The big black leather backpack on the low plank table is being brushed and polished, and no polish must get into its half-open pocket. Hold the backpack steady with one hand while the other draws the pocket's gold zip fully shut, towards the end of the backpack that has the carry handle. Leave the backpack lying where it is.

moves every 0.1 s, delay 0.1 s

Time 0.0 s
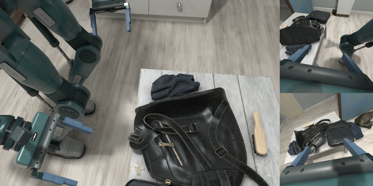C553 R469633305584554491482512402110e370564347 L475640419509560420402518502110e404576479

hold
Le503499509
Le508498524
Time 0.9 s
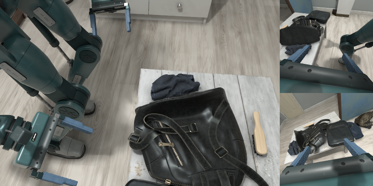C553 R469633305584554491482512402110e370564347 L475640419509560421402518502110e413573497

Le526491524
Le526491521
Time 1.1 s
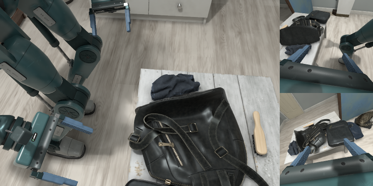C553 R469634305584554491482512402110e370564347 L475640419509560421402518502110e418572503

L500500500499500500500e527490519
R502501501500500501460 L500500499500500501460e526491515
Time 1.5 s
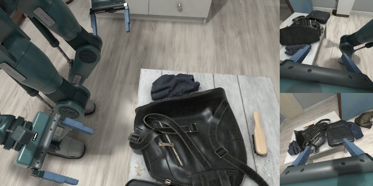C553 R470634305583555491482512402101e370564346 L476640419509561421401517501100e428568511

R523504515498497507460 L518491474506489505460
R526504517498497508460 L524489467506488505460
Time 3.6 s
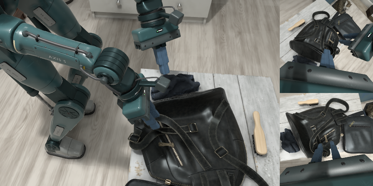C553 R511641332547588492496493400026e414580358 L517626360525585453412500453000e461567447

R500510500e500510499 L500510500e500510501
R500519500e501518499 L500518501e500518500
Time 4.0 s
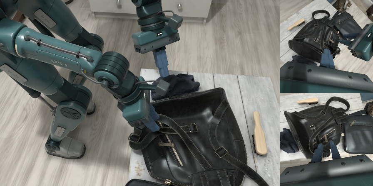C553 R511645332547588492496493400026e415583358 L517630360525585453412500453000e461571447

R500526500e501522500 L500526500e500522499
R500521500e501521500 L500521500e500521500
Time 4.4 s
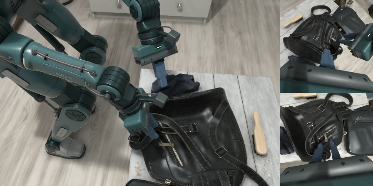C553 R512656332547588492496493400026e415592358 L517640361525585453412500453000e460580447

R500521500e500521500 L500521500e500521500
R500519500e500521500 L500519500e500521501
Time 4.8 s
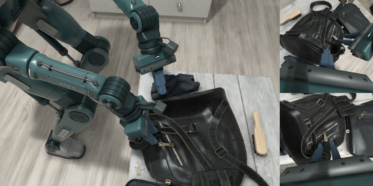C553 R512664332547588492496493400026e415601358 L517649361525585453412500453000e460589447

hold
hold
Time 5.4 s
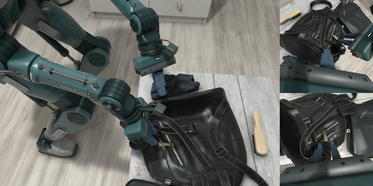C553 R512665332547588492496493400026e414604358 L517650360525585453412500453000e461592447

R516516499e520499500 L503526500
R512516500e517499502 L502519500
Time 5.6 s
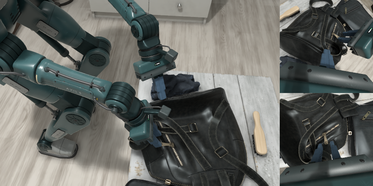C553 R515668332547588493497493400026e418604357 L517656360525585453412500453000e461591445

R507514500 L501514500
R503512499 L500510500
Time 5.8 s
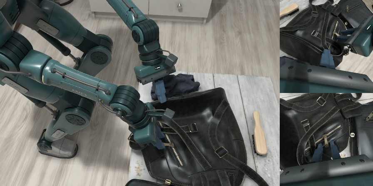C553 R518671332547588493497493400026e422604358 L518659360525585453412500453000e461590444

R501509499
R500507500500500500474 L499505502
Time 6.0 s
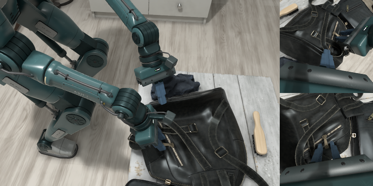C553 R518674331547588493497493400026e423604357 L518660360525584453412500453000e461590443

R500506500
hold
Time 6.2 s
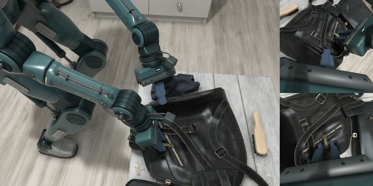C553 R518675332547588493497493400020e424603357 L518660360526584452412500453000e461590443

R500503499
hold
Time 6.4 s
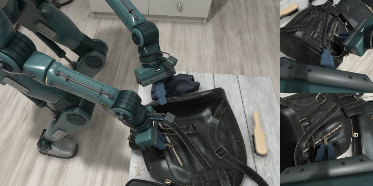C553 R518675332547588493497493400010e424603357 L518660360526584452412500453000e461590443

hold
hold
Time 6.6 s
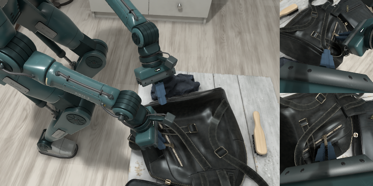C553 R518675332547588493497493400010e424603357 L518660360526584452412500453000e461590443

hold
hold
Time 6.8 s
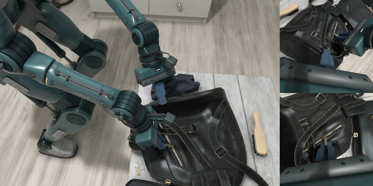C553 R518675332547588493497493400010e424603357 L518660360526584452412500453000e461590443

R501500494
R504499489e507499498
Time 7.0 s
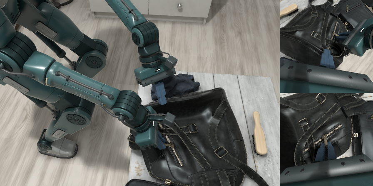C553 R518675332547588493497493400010e424603357 L518660360526584452412500453000e461590443

R506498483e512498499
R507498481e514498500
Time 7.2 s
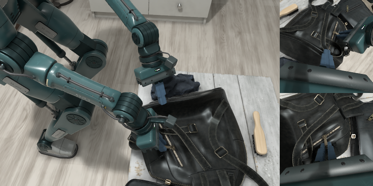C553 R519675329547588493498493400010e425603356 L518660360526584452412500453000e461590443

R507498480e513498496
R507498480e513498495
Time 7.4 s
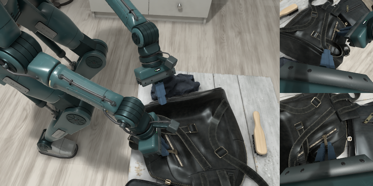C553 R521674325547588493497494400010e428603356 L518660360526584452412500453000e461590443

R507499482
R506500484
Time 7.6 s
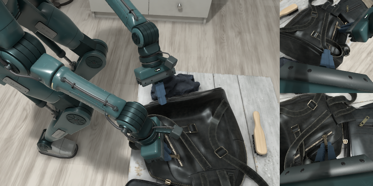C553 R522674321547588493497494400010e430602355 L518660360526584452412500453000e461590443

R505500487
R503500490
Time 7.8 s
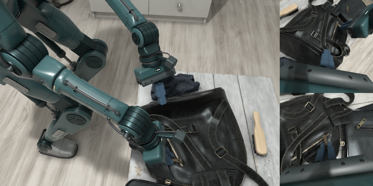C553 R523674318547588493497494400010e432602353 L518660360526584452412500453000e461590443

R502500495
R501500497499500500500
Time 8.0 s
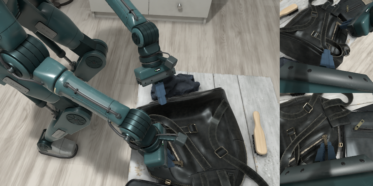C553 R524674317547588494498494400010e433602352 L518660360526584452412500453000e461590443

hold
hold
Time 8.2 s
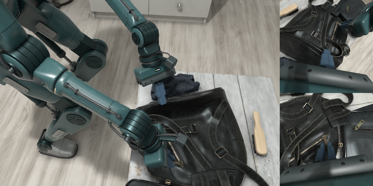C553 R524674317547588494498494400010e434602352 L518660360526584452412500453000e461590443

hold
R501500498499500500512
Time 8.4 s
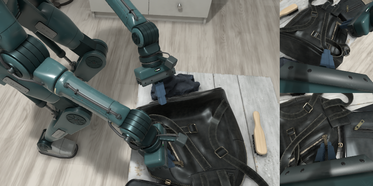C553 R524674317547588494498494400010e434602352 L518660360526584452412500453000e461590443

hold
hold
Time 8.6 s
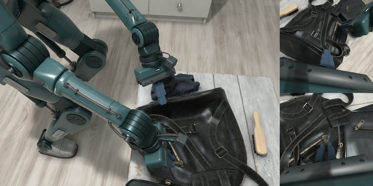C553 R524674317547588494498494400016e434602351 L518660360526584452412500453000e461590443

hold
R498496501
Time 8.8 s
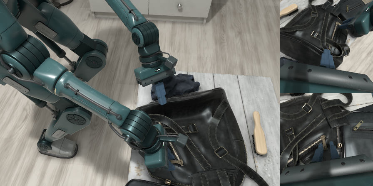C553 R524674316547588493498493400022e434602351 L518660360526584452412500453000e461590443

R495488501
R490479502 L498499504
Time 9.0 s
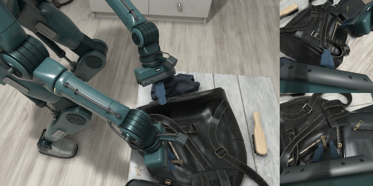C553 R523673316547588493498493400022e433602352 L518660360526584452412500453000e461590443

R484471504 L497490506e501504512
R476465506500500500540e470504511 L494478510501500501540
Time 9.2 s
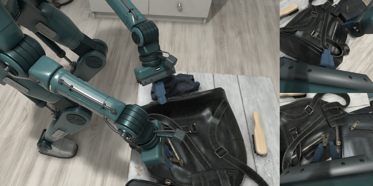C553 R521668317547588493498493400022e431602353 L517659360525584453412500453000e461590443

R469461508500500500540e463504508 L491466515500500500540e491513526
R466462509500500500540e461502506 L487461521500500500540e483516526
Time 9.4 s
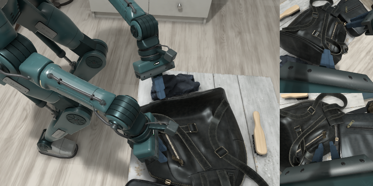C553 R515660318547588493498493400026e425603356 L516654363525585453412500453000e461592447

R466464509500500500540e462500504 L485460525500500500540e479515523
R470471509500500500540e469498504 L486464524500500500540e479512517
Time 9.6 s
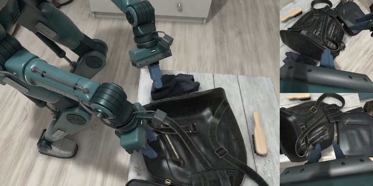C553 R508652320547588492497493400044e416604357 L513645367525585453412500453000e457595453

R476478507e475498500 L488471521500500500540e482509513
R484487505e483498496 L492481514500500500540
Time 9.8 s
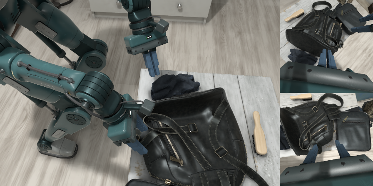C553 R502646322547588492497493400062e409604358 L510638372525584453412500453009e453598457

L496492507501500500540
L499498501501500500540
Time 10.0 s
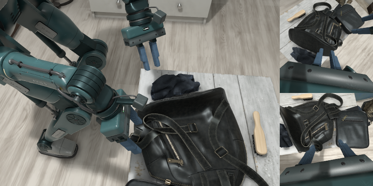C553 R499644322547588492497493400080e405603357 L509635374525584453412500453027e450599459

L500500500500500500540
L500500500500500500539
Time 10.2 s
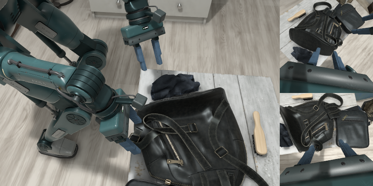C553 R499644322547588492497493400080e405603357 L509635374525585453412501453045e450599459

hold
hold
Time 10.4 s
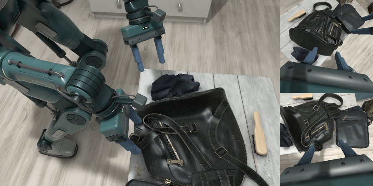C553 R499644322547588492497493400080e405603357 L509635375525585453412501453063e450599459

R500500500
hold
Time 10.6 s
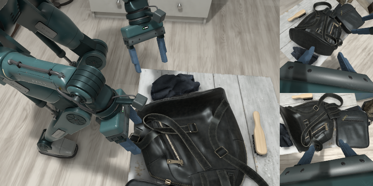C553 R499644322547588492497493400080e405603357 L509635375525585453412501453079e450599459

hold
hold
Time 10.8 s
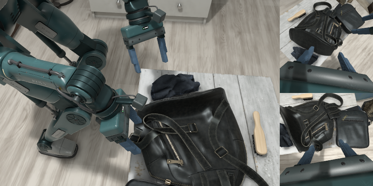C553 R499644322547588492497493400080e405603357 L509635374525585453412501453080e450599459

hold
hold
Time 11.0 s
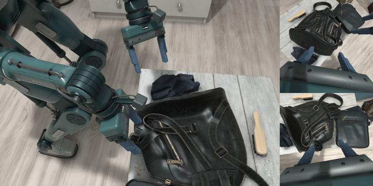C553 R499644322547588492497493400080e405603357 L509635374525585453412501453080e450599459

hold
hold
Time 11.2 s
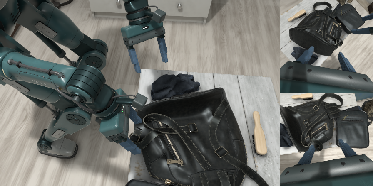C553 R499644322547588492497493400080e405603357 L509635374525585453412501453080e450599459

hold
hold
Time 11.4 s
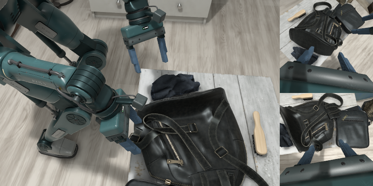C553 R499644322547588492497493400080e405603357 L509635374525585453412501453080e450599459

hold
hold
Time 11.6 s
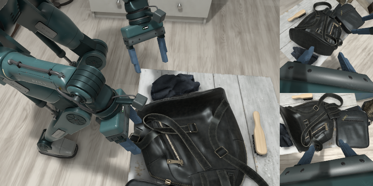C553 R499644322547588492497493400080e405603357 L509635374525585453412501453080e450599459

hold
hold
